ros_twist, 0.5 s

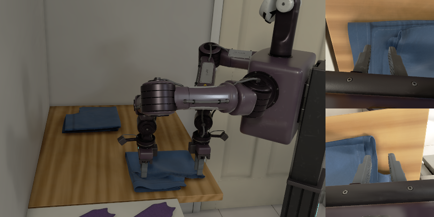R 273 86 53, 0 1 -100, -62 78 1, 30. L 438 225 59, 8 -9 -99, 59 -80 12, 30. Base. Camera -191 1303 813, 43 -82 -37, -87 -48 6

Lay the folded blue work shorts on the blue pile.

right_twist: {linear: {x: 0.008, y: -0.003, z: 0.106}, angular: {x: 0.07, y: 0.04, z: 0.03}}
right_gripper: {position: 0.030}
left_twist: {linear: {x: 0.006, y: 0.000, z: 0.098}, angular: {x: 0.13, y: 0.10, z: 0.06}}
left_gripper: {position: 0.030}
cmd_vel: {linear: {x: 0.000, y: 0.000}, angular: {z: 0.000}}
